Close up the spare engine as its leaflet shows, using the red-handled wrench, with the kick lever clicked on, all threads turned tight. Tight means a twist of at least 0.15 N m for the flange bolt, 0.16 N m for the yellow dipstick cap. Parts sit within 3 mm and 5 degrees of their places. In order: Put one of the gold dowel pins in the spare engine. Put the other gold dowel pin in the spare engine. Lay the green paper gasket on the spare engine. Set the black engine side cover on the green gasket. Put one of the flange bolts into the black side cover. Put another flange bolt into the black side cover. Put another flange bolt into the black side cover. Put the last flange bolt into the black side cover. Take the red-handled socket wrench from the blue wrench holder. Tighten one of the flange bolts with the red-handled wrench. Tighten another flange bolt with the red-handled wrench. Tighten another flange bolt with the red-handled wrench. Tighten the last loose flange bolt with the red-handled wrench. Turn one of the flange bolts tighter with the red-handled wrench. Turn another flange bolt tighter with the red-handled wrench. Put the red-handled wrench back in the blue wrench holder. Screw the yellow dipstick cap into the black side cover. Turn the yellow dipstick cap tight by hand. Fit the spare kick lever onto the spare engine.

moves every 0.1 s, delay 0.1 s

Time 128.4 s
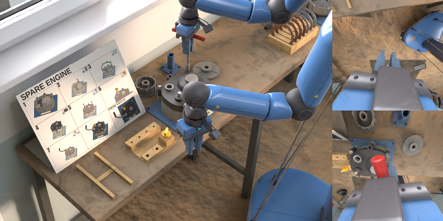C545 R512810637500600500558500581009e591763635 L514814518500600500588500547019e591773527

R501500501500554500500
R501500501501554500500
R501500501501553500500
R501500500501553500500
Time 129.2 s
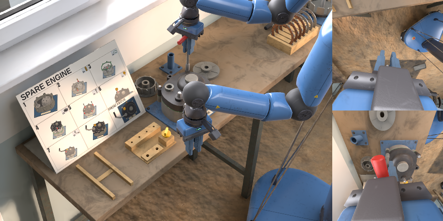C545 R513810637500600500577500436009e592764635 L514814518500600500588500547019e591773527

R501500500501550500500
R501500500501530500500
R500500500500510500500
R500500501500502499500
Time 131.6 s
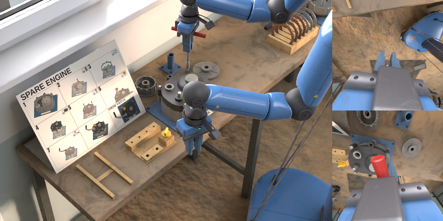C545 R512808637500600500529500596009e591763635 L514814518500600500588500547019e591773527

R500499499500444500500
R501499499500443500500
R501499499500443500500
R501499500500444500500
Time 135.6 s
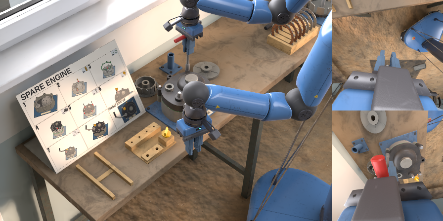C545 R513810637500600499555500417009e592764635 L514814518500600500588500547019e591773527

R500500500501533500500
hold
hold
R500500501500500500500
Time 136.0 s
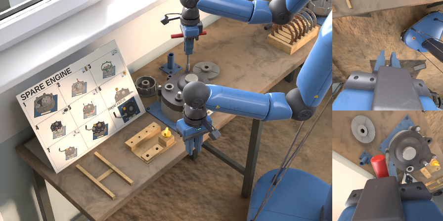C545 R513810636500600500519500402009e592764635 L514814518500600500588500547019e591773527

hold
R500497500
R500493500
R500491500500487500500
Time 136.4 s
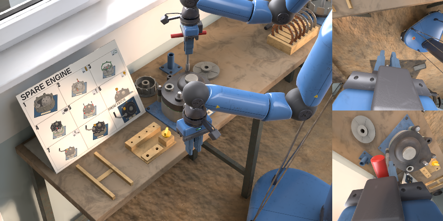C545 R513810637500600500519500402009e592764635 L514814518500600500588500547019e591773527

R500494501500464500500
R500498501500448500500
R500499501500444500500
R500499500500444500500
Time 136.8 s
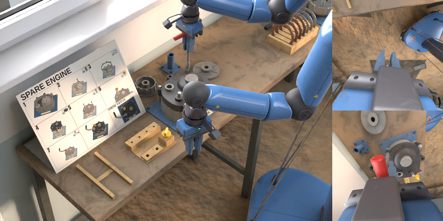C545 R513808637500600500570500428009e591764635 L514814518500600500588500547019e591773527

R500499500500444500500
R500499500500443500500
R499499500500443500500
R499499500500444500500
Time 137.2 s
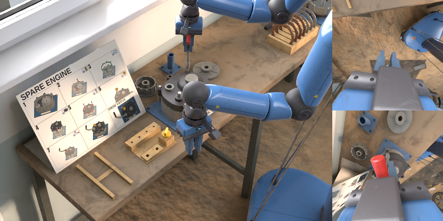C545 R512808637500600500600500507009e591764635 L514814518500600500588500547019e591773527

R500499499500444500500
R500499499500443500500
R500499499500443500500
R500499500500443500500
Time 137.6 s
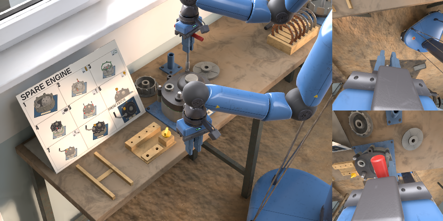C545 R512808637500600500559500581009e591763635 L514814518500600500588500547019e591773527

R500499500500443500500
R500499499500444500500
R500499499500444500500
R500499499500443500500
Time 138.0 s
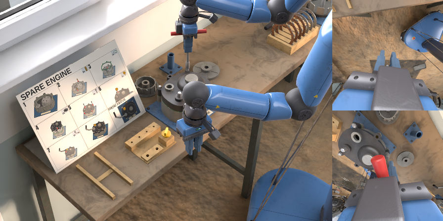C545 R512808636500600500476500597009e591763635 L514814518500600500588500547019e591773527

R501499500500443500500
R501498500500444500500
R501499500500444500500
R501499499500443500500
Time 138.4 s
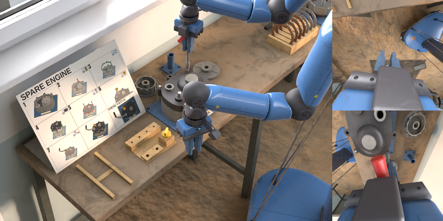C545 R512808636500600500410500544009e591763635 L514814518500600500588500547019e591773527

R501499499500443500500
R501499500500444500500
R501499500500444500500
R501500500500456501500
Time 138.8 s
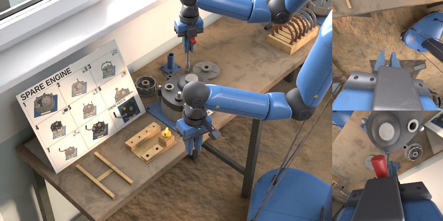C545 R512808636500600500409500459009e591763635 L514814518500600500588500547019e591773527

R501503500500479501500
R501505501
R500505500
R500504500
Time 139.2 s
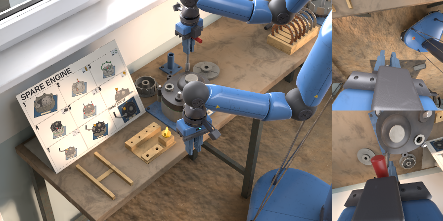C545 R513810636500600499424499435009e592764635 L514814518500600500588500547019e591773527

R500501500501500500500
hold
hold
hold
hold
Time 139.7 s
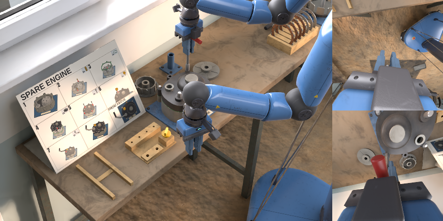C545 R513810636500600500424500435009e592764635 L514814518500600500588500547019e591773527

R500500500500524500500
R500500500500549500500
R500500500500556500500
R499500501500556500500
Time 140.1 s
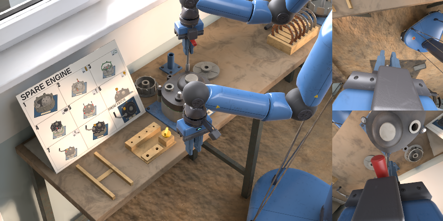C545 R512810636500600500403500477009e592764635 L514814518500600500588500547019e591773527

R499500501500557500500
R500500501501557500500
R500500501501556500500
R500500501500556500500
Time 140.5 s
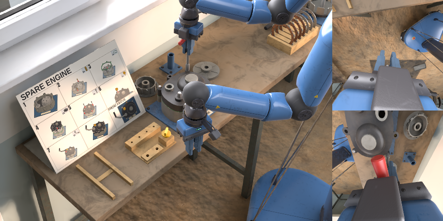C545 R512810636500600500419500559009e591764635 L514814518500600500588500547019e591773527

R500500501500557500500
R500500501500557500500
R500500501500557500500
R500500501500557500500
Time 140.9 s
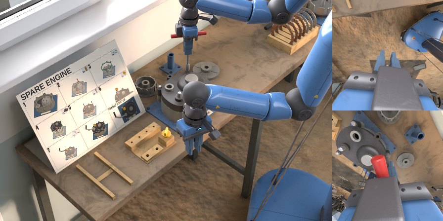C545 R512810636500600500494500600009e591764635 L514814518500600500588500547019e591773527

R500500501501556500500
R500500501501556500500
R501500501500557500500
R501500501500557501500
